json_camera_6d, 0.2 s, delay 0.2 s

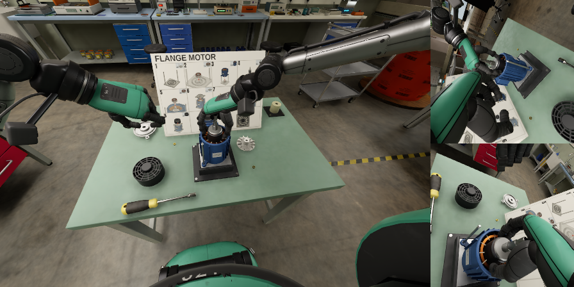R -1 -36 446, -3 65 76, -93 -30 22, 51, tips 14 14 124, 24 80 126, 5 79 126, -10 42 57, -22 41 52. L -179 -45 378, -5 31 95, -100 4 -6, 12, tips 17 -28 106, 18 -66 108, 7 -44 74, -10 -40 66, -21 -39 60. Base. Head -9 42. Camera 483, 2 -64 -77
{"right": {"position": [-0.001, -0.036, 0.446], "rotation": [-0.366, 0.696, -0.618, -0.930, -0.296, 0.217], "gripper": 0.051, "thumb": [0.014, 0.014, 0.124], "index": [0.024, 0.080, 0.126], "middle": [0.005, 0.079, 0.126], "ring": [-0.010, 0.042, 0.057], "little": [-0.022, 0.041, 0.052]}, "left": {"position": [-0.179, -0.045, 0.378], "rotation": [0.058, 0.950, -0.306, -0.997, 0.042, -0.061], "gripper": 0.012, "thumb": [0.017, -0.028, 0.106], "index": [0.018, -0.066, 0.108], "middle": [0.007, -0.044, 0.074], "ring": [-0.010, -0.040, 0.066], "little": [-0.021, -0.039, 0.060]}, "base": [0.000, 0.000, 0.000], "head": [-0.164, 0.741]}

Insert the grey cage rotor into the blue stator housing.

{"right": {"position": [-0.001, -0.042, 0.439], "rotation": [-0.366, 0.696, -0.618, -0.930, -0.296, 0.217], "gripper": 0.041, "thumb": [0.016, 0.024, 0.123], "index": [0.024, 0.076, 0.125], "middle": [0.006, 0.074, 0.124], "ring": [-0.010, 0.041, 0.065], "little": [-0.021, 0.039, 0.060]}, "left": {"position": [-0.178, -0.045, 0.378], "rotation": [0.058, 0.950, -0.306, -0.997, 0.042, -0.061], "gripper": 0.012, "thumb": [0.017, -0.027, 0.107], "index": [0.018, -0.066, 0.108], "middle": [0.006, -0.044, 0.074], "ring": [-0.010, -0.040, 0.066], "little": [-0.021, -0.039, 0.059]}, "base": [0.000, 0.000, 0.000], "head": [-0.164, 0.740]}
